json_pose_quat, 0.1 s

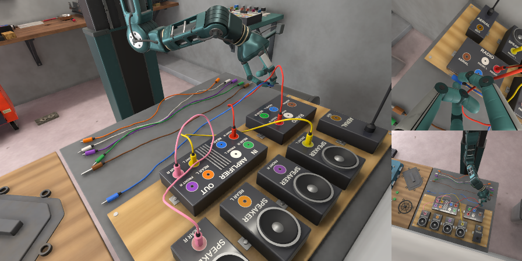R 433 217 109, 54 20 -82, 14 -98 -14, 20, tips 0 29 104, 10 6 151, -12 7 151. Base. Camera 791 -368 436, -63 48 -61, 65 76 -8
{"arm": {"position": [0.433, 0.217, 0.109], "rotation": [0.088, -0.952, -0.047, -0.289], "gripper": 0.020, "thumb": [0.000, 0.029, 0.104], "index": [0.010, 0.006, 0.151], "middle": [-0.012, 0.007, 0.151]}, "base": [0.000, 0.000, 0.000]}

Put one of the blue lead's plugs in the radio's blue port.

{"arm": {"position": [0.444, 0.206, 0.120], "rotation": [0.008, -0.939, -0.124, -0.320], "gripper": 0.005, "index": [-0.002, 0.000, 0.144], "middle": [-0.001, 0.001, 0.144]}}
